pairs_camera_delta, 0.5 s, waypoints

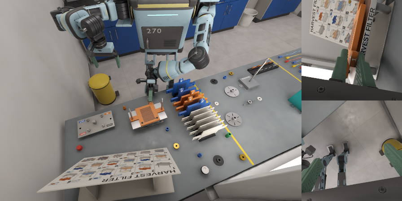R -232 -190 738, 4 57 82, -100 -2 6, 110. L -3 4 805, -5 85 -52, 1 52 85, 15. Base. Camera 726, -4 -57 -82

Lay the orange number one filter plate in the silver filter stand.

R: position x=+0 y=+0 z=+0 | L: position x=-5 y=-15 z=+9 rotation rx=+0.4 ry=+0.0 rz=+0.0 | base forward=+0 left=+0 turn_left=+0.0
